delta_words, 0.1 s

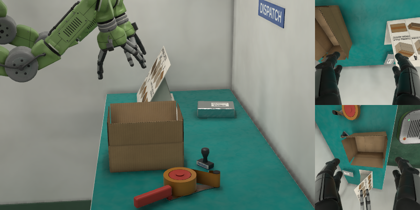R -129 385 1517, 21 94 27, -97 23 -1, 126, tips 18 -74 146, 18 74 146, -18 74 147, -18 -74 146. L -90 430 1852, 38 93 -3, 8 1 100, 126, tips 18 74 147, 18 -74 146, -18 -73 147, -18 74 147. Base. Camera 765, -1 32 95, 100 2 0

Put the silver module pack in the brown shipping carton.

R right 3 down 2 tipaway 0 close 1t500501501i500500500m500499500r500500500 L right 3 down 2 tipaway 0t500500500i500500500m500500500r500500500 B522502500
